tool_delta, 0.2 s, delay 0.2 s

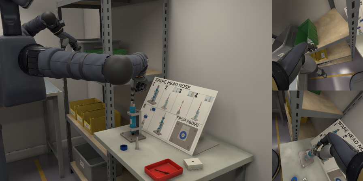R -16 319 1148, -20 98 5, 23 0 97, 0, tips 15 35 125, 16 57 126, 6 44 69, -10 41 61, -21 40 55. L -362 144 1372, 0 100 0, -71 0 -71, 96, tips 15 12 123, 21 -106 124, 4 -106 125, -13 -107 122, -28 -104 102. Base. Camera 532, 0 25 97, 100 1 0

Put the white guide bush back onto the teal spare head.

R500500500500500500503t500498500i500503500m500500500r500500500l500500500 L500500500 B500500500
